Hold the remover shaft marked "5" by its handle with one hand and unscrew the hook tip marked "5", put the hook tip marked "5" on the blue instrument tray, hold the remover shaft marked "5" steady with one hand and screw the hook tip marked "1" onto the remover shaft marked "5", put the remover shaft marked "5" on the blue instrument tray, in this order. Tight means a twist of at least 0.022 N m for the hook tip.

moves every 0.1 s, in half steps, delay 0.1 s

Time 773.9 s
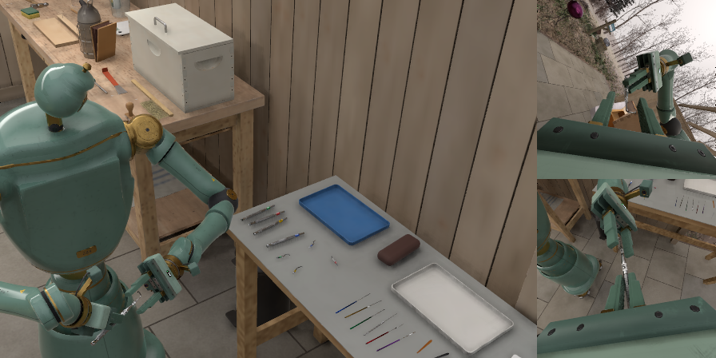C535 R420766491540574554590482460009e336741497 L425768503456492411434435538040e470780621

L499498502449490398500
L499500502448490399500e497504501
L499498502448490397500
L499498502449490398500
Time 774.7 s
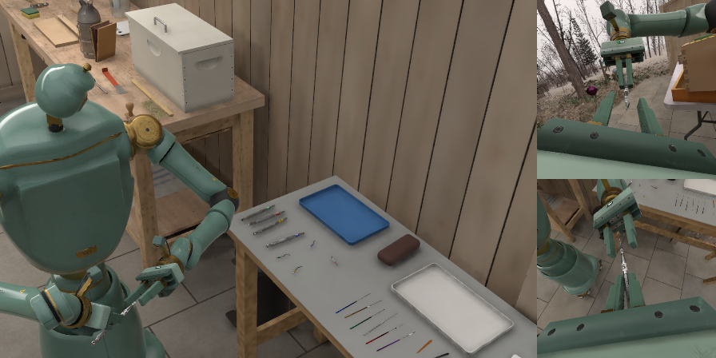C535 R420766491540574554590481460009e336741497 L425768503456492410421551534040e471780621

hold
L500500500500500500460
hold
hold
hold
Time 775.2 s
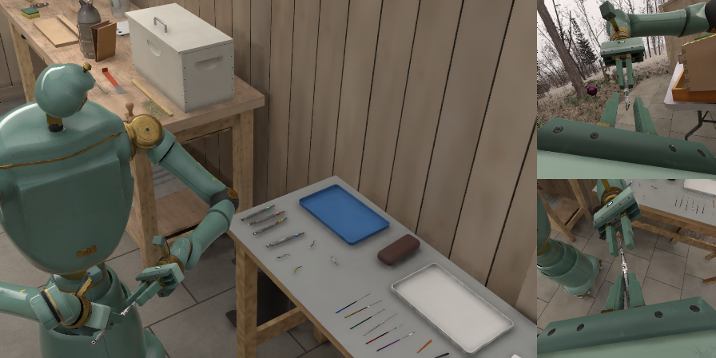C535 R420766491540574554590481459009e336741497 L425768503456492410421551534004e471780621

hold
Le508490498
L497498501e514480497
L497498501504502509500e516476496
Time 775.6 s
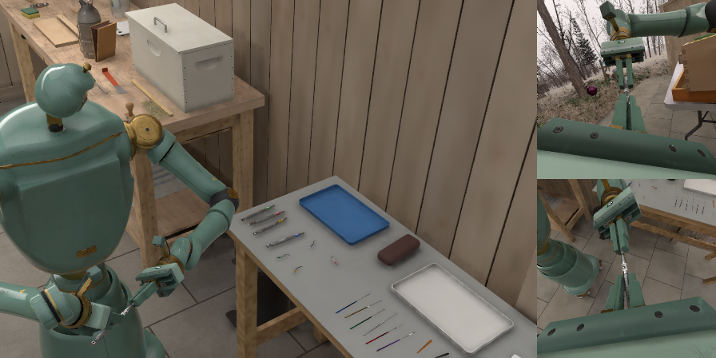C535 R420766491540574554590482460009e336741496 L425768503456492410421551534004e472778621

L499498502522506546500
L499500502542508581500
L499498502550510600500
L499498502551512602500
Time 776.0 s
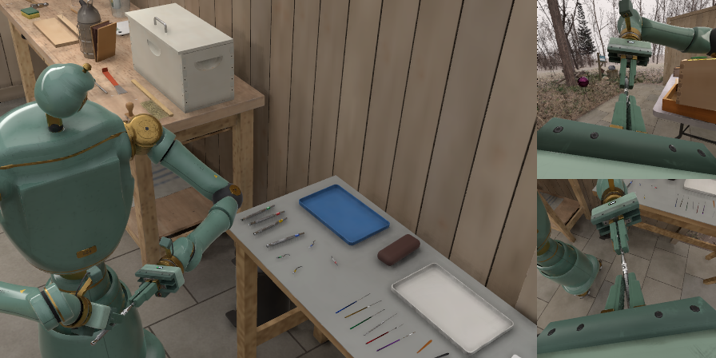C535 R420766491540574554590482460009e336741496 L425768503456492410410509543004e475774620

L497498501549512601500
L497498501549510601500
L497498501551510602500
L499498502550512600500
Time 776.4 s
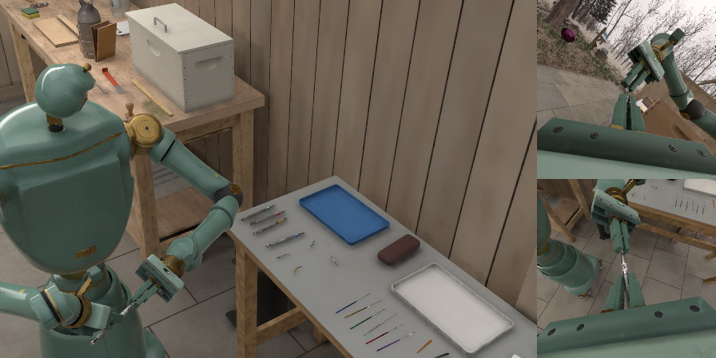C535 R420766491539574554590482460009e336741496 L425768503456491410437432537004e474775620

L499498502549512601500
L499498502551512602500
L497498501551512602500
L499498502549512601500
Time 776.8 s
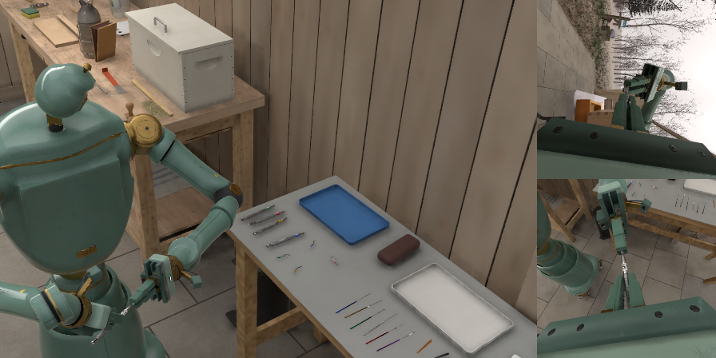C535 R420765491540574554590482460009e336741496 L425768503456491411506400507004e474775620

L499498502549510601500
L499498502550512600500
L499498502549512601500
L499498502551512602500
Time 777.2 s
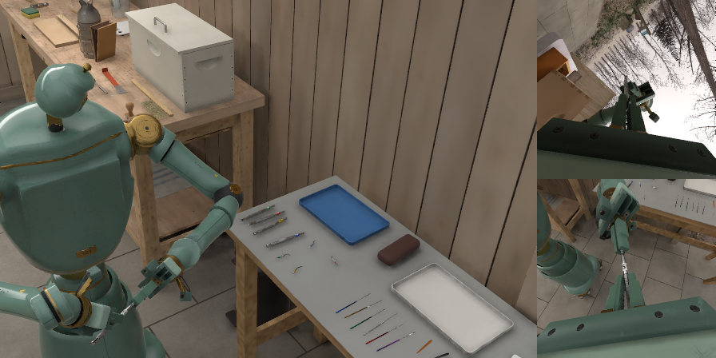C535 R420765491540574554590482460009e336741496 L425768503456491410570435472004e474775620

L499498502549510601500
L500496500549510601500
L499498502549512601500
L500498500549512601500
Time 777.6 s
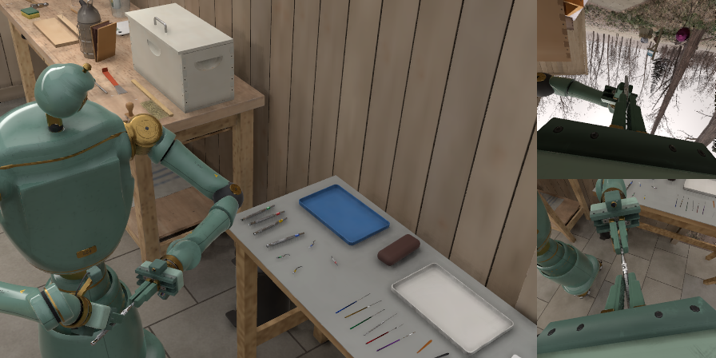C535 R420765491540574554590481460009e336741497 L425768503457491410589512456004e474775620

L500498500549510601500
L499498502549510601500
L499498502549510601500
L499498502551512602500
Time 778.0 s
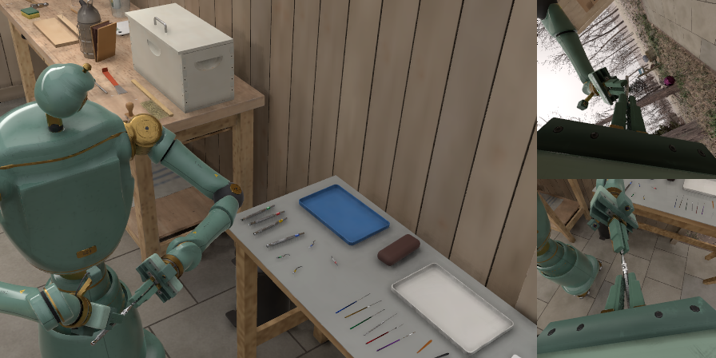C535 R420765491540574554589481459009e336741496 L425768503457492410549582469004e474775620

L499498502549512601500
L500498500549510601500
L497498501549510601500
L497498501549510601500e507486497
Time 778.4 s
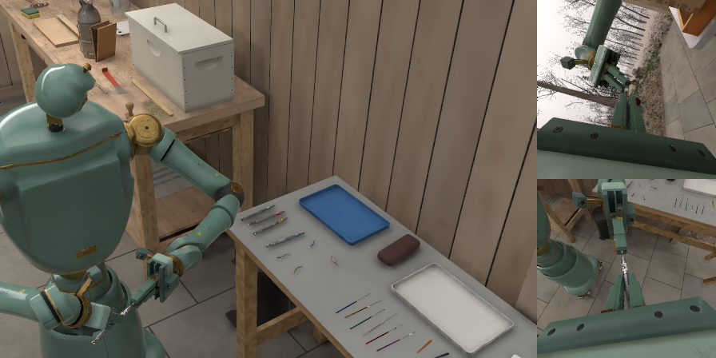C535 R420766491540574554589481459009e336741496 L425768503456492410476597503004e475774620

L497498501549510601500e520464491
L499498502545510592500e520462491
L499498502527506556500
hold
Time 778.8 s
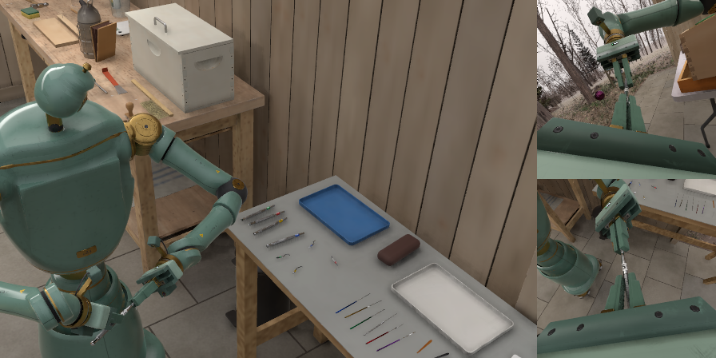C535 R420766491540574554590482459009e336741497 L425768503456492410423555533004e478769619

L497498501501500503500
hold
hold
L499498502500500500536
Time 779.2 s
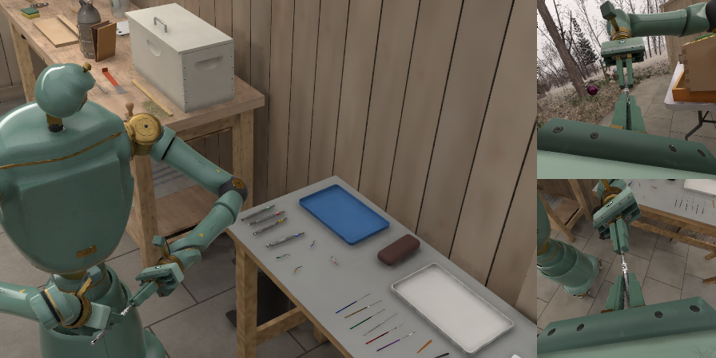C535 R420766491540574554590482459009e336741497 L425768503456492410421551534004e478769619

hold
hold
hold
L497498501494500490500
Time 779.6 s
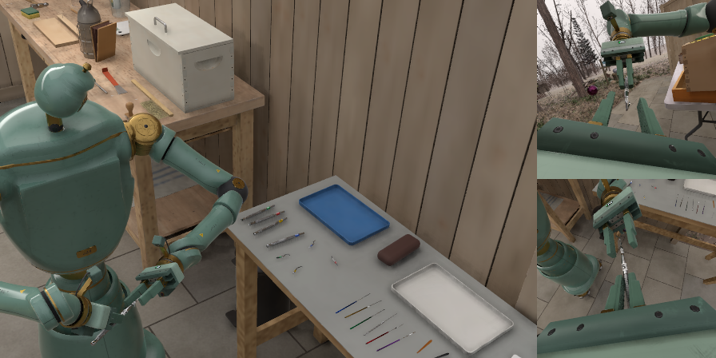C535 R420766491540574554590482460009e336741497 L425768503456492410421551534040e478769619

L497498501478496454500e489520503
L500498500460492418500e484532507
L501500503450490400500
L501500503448488397500
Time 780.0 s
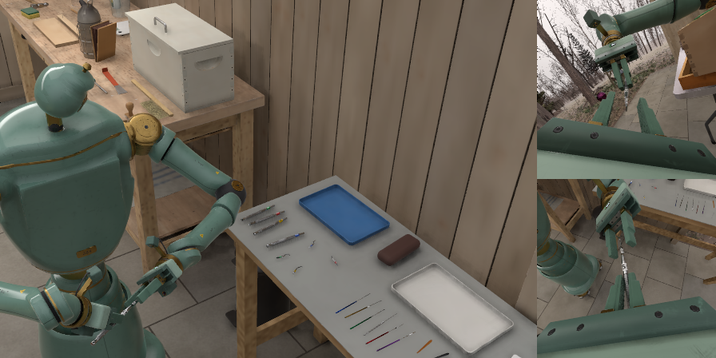C535 R420766491540574554590482460009e336741497 L425768503456492410448583518040e476773620

L499498502449490398500
L497500501451490399500
L500498500449490398500
L500498500448488399500
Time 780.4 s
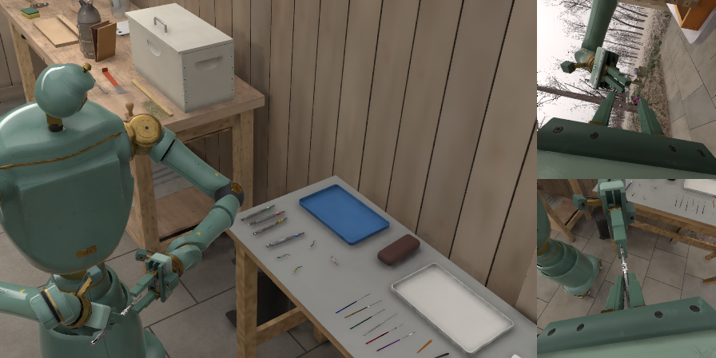C535 R420766491540574554590481460009e336741497 L425768503457492410520596482040e475774620

L500498500450488400500
L499500502451490399500
L499498502451490399500
L499498502449488398500
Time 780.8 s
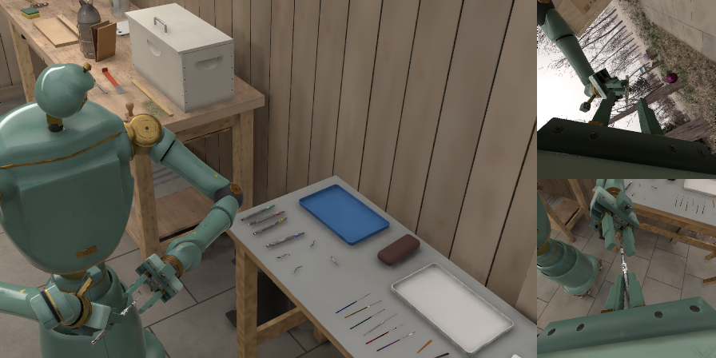C535 R420766491540574554590482460009e336741497 L425768503456491410578546458040e475774620

L499498502449488398500
L499500502451490399500
L499500502451490399500
L499500502449490398500
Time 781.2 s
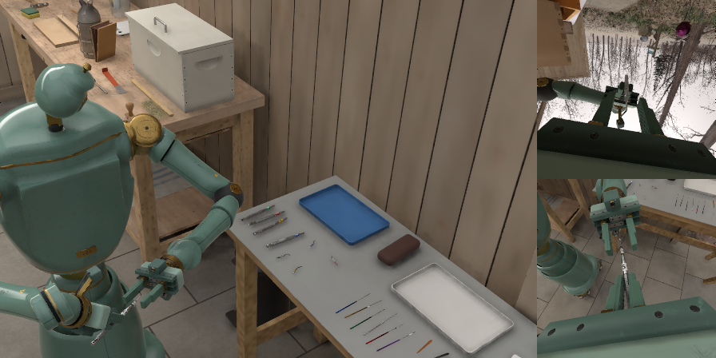C535 R420766491540574554590482460009e336741497 L425768503456491410585464462040e475775620

L499498502448490399500
L499498502450488400500
L499500502451488399500
L499500502449488398500
